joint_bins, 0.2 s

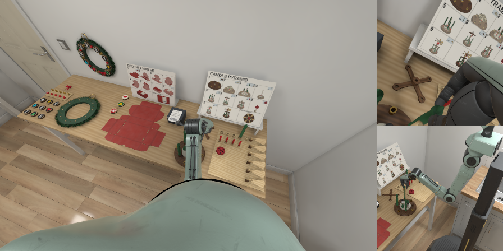R joints -17 7 115 -19 -89 27, 585 99 199, 1 0 -100, 96 -27 0, 6, tips 19 38 148, 21 72 150, 8 54 76, -13 52 68. Torso joints 784. Base. Camera 100 23 936, 57 18 -80, 30 -95 0

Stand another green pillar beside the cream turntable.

128 127 127 128 129 129 0 128 128 128 128 128 128 128 128 128 128 128 128 128 128 128 128
